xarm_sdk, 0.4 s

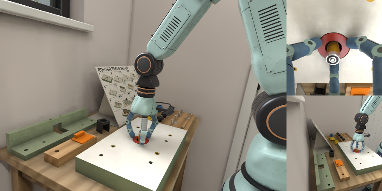R 324 -49 33, 1 0 -100, 59 81 0, 47, tips 0 -32 147, 27 15 146, -27 16 146. Base. Camera 167 481 312, 29 -93 -23, -94 -32 10
arm.set_servo_cartesian([324.4, -48.9, 32.6, 179.8, 0.3, 143.8])
arm.set_gripper_position(278)
arm.move_thumb(0.0, -32.0, 146.5)
arm.move_index(26.6, 15.0, 146.3)
arm.move_middle(-27.1, 15.6, 146.5)
base.move(0.0, 0.0, 0.0)

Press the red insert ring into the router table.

arm.set_servo_cartesian([323.5, -50.1, 39.4, 179.8, 0.3, 143.8])
arm.set_gripper_position(308)
arm.move_thumb(0.0, -33.5, 146.9)
arm.move_index(29.0, 17.1, 146.8)
arm.move_middle(-29.4, 16.9, 147.0)
